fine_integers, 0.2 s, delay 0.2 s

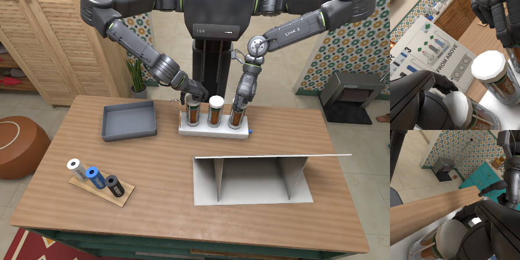R 429 -74 168, 0 -2 -100, -39 92 -2, 64, tips 12 1 104, 20 77 106, 5 78 105, -8 34 51, -18 33 46. L 426 99 169, -2 1 -100, -96 28 2, 64, tips 13 -1 105, 20 -78 106, 5 -78 106, -8 -33 52, -18 -34 46. Base. Camera 1016 -36 775, -59 -3 -80, -7 100 2
42870,-7415,16769,6197,-30783,257,6368,1234,105,10440,2015,7688,10551,530,7779,10541,-850,3424,5111,-1823,3298,4615,42563,9939,16898,18776,-25060,-291,6402,1299,-111,10481,2016,-7751,10557,525,-7795,10583,-827,-3325,5161,-1825,-3365,4629,0,0,0

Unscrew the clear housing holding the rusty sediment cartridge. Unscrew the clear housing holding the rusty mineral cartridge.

42933,-7272,16840,-6119,-30831,68,6112,1251,237,10439,2014,7662,10553,477,7571,10543,-853,3379,5447,-1827,3317,4790,42661,10247,16927,7716,-30421,-80,6178,1263,-165,10483,2009,-7722,10557,492,-7616,10585,-827,-3325,5361,-1825,-3265,4929,1,9,1
